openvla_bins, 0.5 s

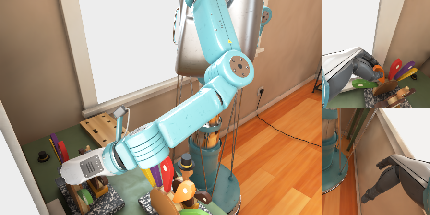R 312 -76 1397, 2 86 50, -100 -1 5, 96, tips 15 -12 123, 21 106 124, 4 106 125. L -209 144 539, -49 26 83, 76 -33 56, 11, tips 15 -33 125, 21 -59 126, 4 -59 126. Base. Camera 1336, -2 -86 -50

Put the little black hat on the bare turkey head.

128 128 128 128 128 128 255 128 128 128 128 128 128 128 128 128 137 108 106 128 128 128 108 128 141 128 128 115 128 128 115 128 128 128 128
